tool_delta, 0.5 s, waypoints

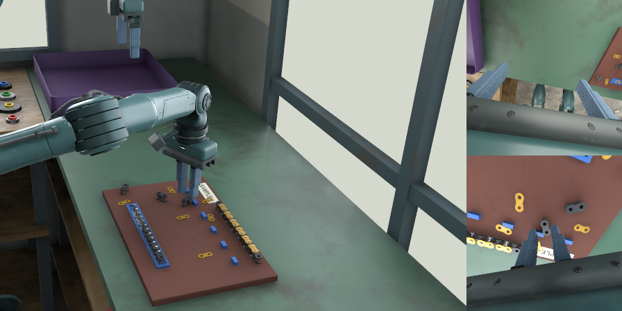R -51 675 1206, 0 100 0, -80 0 60, 22. L -224 460 1514, 0 100 0, 39 0 -92, 110. Base. Camera 727, 3 44 90, 100 -7 0

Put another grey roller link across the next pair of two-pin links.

R501502517500500500478 L500500500 B500500500
